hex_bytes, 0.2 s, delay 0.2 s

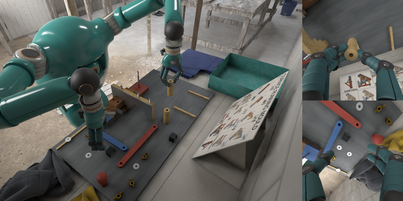R -176 522 392, -1 100 1, 1 1 -100, 72, tips 0 -50 146, 12 40 147, -12 39 147. L 82 518 695, 1 100 -1, 89 0 46, 16, tips 0 16 144, 12 -17 146, -12 -17 146. Base. Camera 686, -1 67 74, 100 2 0

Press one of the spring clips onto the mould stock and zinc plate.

9A37378757F68028FD9D18008578008007EA8018007ED801A0E83375C80080394BFD8800800800800800800800800800800800800
